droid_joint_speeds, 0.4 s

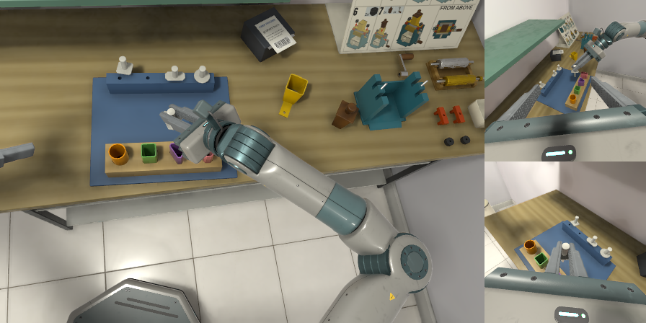R joints 81 37 -76 113 -109 51 19, 650 15 1047, 39 67 -63, 87 -50 0, 17. L joints 58 63 -13 142 -91 78 32, 491 230 1219, 64 -57 -51, -65 -76 4, 128. Torso joints 689. Base. Camera 318 -108 1773, 34 -7 -94, 22 -96 16

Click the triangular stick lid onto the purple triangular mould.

[-0.23, 0.15, -0.03, 0.05, 0.16, -0.17, -0.46, 0.93, -0.01, 0.00, 0.00, 0.00, 0.00, 0.00, -0.01, 0.00, 0.000, 0.000, 0.000, 0.000]
